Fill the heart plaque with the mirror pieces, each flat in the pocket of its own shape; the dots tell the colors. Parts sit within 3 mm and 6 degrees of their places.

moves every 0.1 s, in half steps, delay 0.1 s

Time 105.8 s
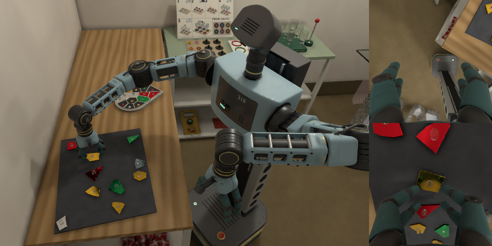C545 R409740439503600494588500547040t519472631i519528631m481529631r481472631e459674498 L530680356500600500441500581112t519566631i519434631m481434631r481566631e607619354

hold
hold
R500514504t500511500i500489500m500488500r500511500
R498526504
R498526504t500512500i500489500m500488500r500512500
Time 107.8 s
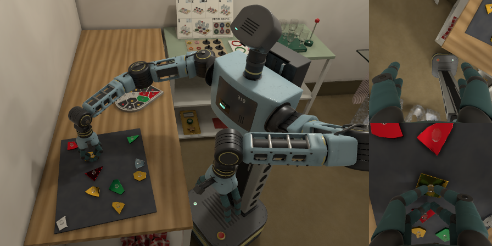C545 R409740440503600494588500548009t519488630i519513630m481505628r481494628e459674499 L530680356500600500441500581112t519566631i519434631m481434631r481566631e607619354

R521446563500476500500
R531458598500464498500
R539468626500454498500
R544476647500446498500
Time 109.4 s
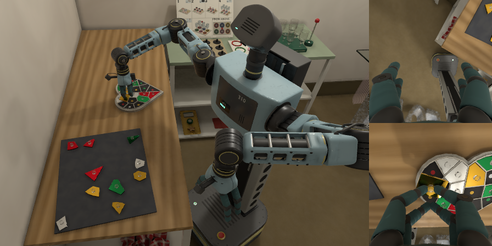C545 R435730535507600500486501599009t519488630i519513630m481505628r481494628e498657565 L530680356500600500441500581112t519566631i519434631m481434631r481566631e607619354

R538524652502444500500e561486519
R533530628502452500500e541494512
R527530602502462500500e526498507
R517528565502476500500e516504505
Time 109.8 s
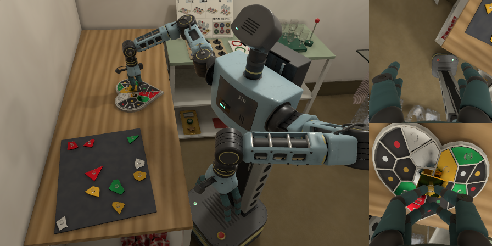C545 R441735561506600502456501590009t519488630i519513630m481505628r481494628e509654569 L530680356500600500441500581112t519566631i519434631m481434631r481566631e607619354

R510522537502486500500e506506502
R505516516e500504500
R504510504e500502500
Re500500500
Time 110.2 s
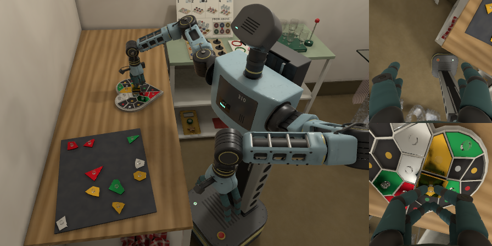C545 R443739567506600503448500585009t519488630i519513630m481505628r481494628e510655569 L530680356500600500441500581112t519566631i519434631m481434631r481566631e607619354

R502500500
hold
R502498500
hold
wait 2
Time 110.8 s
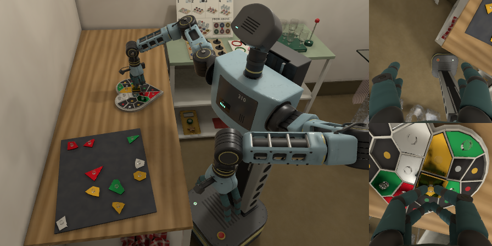C545 R443739567506600504448500586009t519488630i519513630m481505628r481494628e510655569 L530680356500600500441500581112t519566631i519434631m481434631r481566631e607619354

hold
R504498498
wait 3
R502502500
R502506498
R502510498
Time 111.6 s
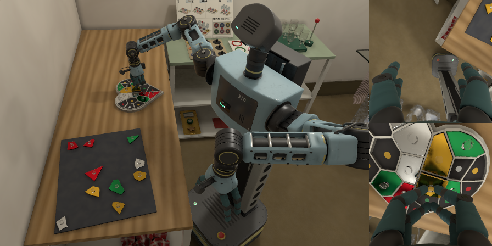C545 R443740567506600504448500586009t519488630i519513630m481505628r481494628e510655569 L530680356500600500441500581112t519566631i519434631m481434631r481566631e607619354

R504512500
R504512500
R502510500
hold
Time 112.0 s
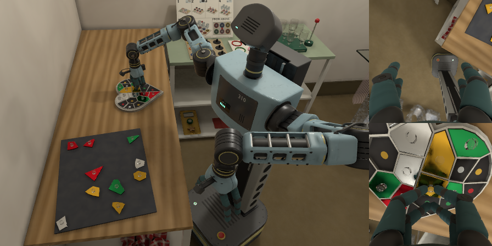C545 R443742567506600504448500586009t519488630i519513630m481505628r481494628e509655569 L530680356500600500441500581112t519566631i519434631m481434631r481566631e607619354

hold
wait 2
R502498500t500509497i500486494m500491496r500509496
R502496500t500503499i500495498m500497499r500503499
R502492500t500499500i500501500m500501500r500499500
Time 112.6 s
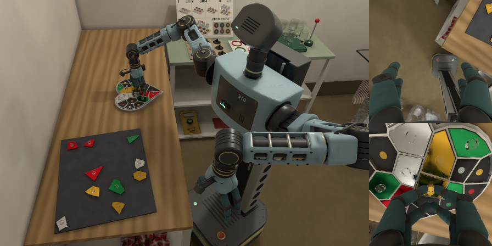C545 R443742567506600504448500586009t519488630i519513630m481506629r481494628e509655569 L530680356500600500441500581112t519566631i519434631m481434631r481566631e607619354

R504488500t500497500i500503500m500503500r500497500
R504482500t500495500i500505500m500505500r500495500
R504474498t500484500i500516500m500518501r500483501
R502468494t500486500i500513500m500518502r500482502
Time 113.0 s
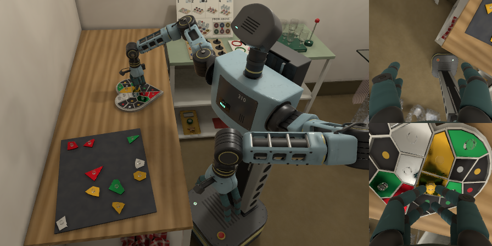C545 R443740567506600504448500585018t519484631i519518630m481510629r481490629e509655569 L530680356500600500441500581112t519566631i519434631m481434631r481566631e607619354

R503466486t500491500i500508500m500515502r500485502
R502468464m500508501
R503474438r500496501
R503482402m500503500
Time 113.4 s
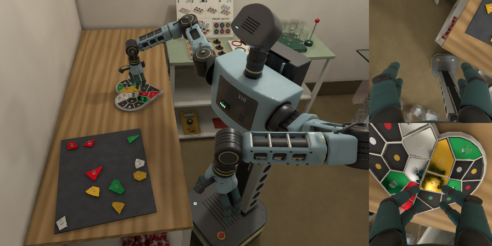C545 R443735563506600504448500585040t519472631i519528631m481526631r481473631e511653569 L530680356500600500441500581112t519566631i519434631m481434631r481566631e607619354

R505486372e480504495
R506490350498502500500r500499500e464510490
R504492340e449520485
R505494334498502500500
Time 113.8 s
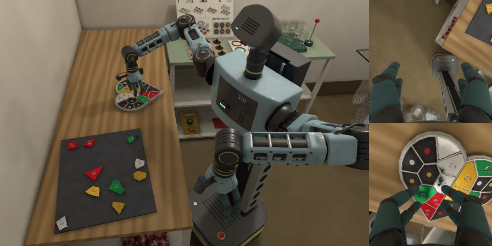C545 R443733541506600504449499586040t519472631i519528631m481528631r481472631e508654568 L530680356500600500441500581112t519566631i519434631m481434631r481566631e607619354

R505496334
R505498334498502500500
R505498334
R505498334498502500500
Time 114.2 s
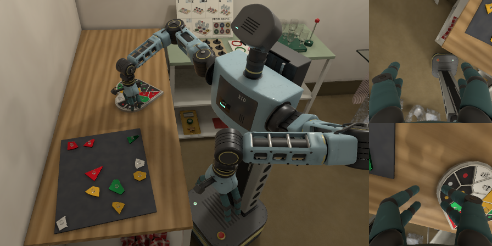C545 R443732509506600504450500586040t519472631i519528631m481529631r481472631e491659561 L530680356500600500441500581112t519566631i519434631m481434631r481566631e607619354

R507498334
R505498334
R505498334498502500500
R505498334
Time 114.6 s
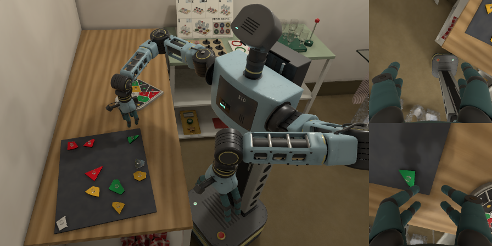C545 R444732484506600504450500587040t519472631i519528631m481529631r481472631e478664551 L530680356500600500441500581112t519566631i519434631m481434631r481566631e607619354

R507498334
R507498334500502502500e437524362
R505496334
R505496334498502502500
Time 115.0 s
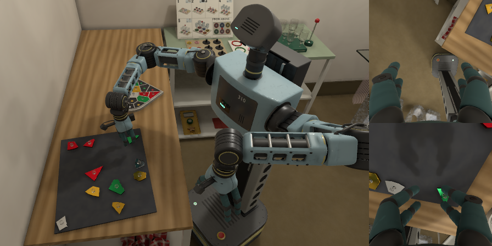C545 R444732455507600504451500587040t519472631i519528631m481529631r481472631e464670529 L530680356500600500441500581112t519566631i519434631m481434631r481566631e607619354

R505500334498502502500
R504514340
R504528348498502502500
R503534372
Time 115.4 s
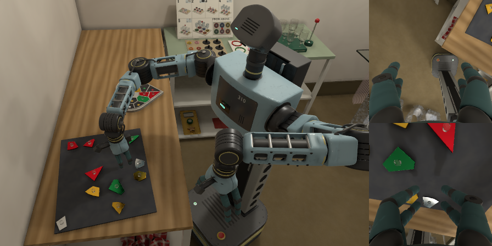C545 R445734426507600505452499588040t519472631i519528631m481529631r481472631e459673501 L530680356500600500441500581112t519566631i519434631m481434631r481566631e607619354

R501532400
R501524436
R500520466
R499514488
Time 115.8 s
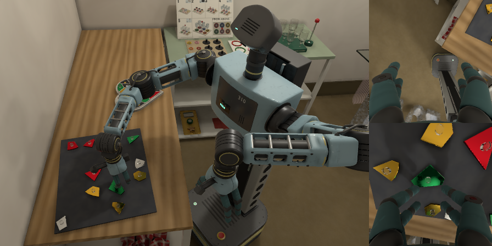C545 R445739409507600504453500588040t519472631i519528631m481529631r481472631e464675479 L530680356500600500441500581112t519566631i519434631m481434631r481566631e607619354

R498510498
hold
hold
hold
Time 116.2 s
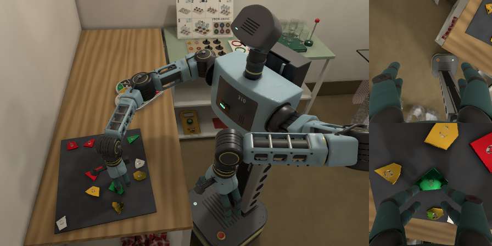C545 R445741408506600504453500588040t519472631i519528631m481529631r481472631e464676479 L530680356500600500441500581112t519566631i519434631m481434631r481566631e607619354

hold
hold
R500500504
R498500506
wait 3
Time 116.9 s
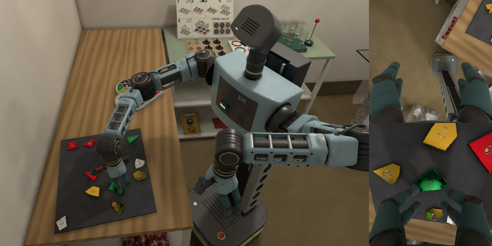C545 R444741408506600503453500588040t519472631i519528631m481529631r481472631e464676479 L530680356500600500441500581112t519566631i519434631m481434631r481566631e607619354

R500512502t500505500i500495500m500494500r500506500
R498526502t500511500i500489500m500488500r500512500
R498526502t500511500i500489500m500488500r500512500
R498516502t500511500i500489500m500488500r500512500
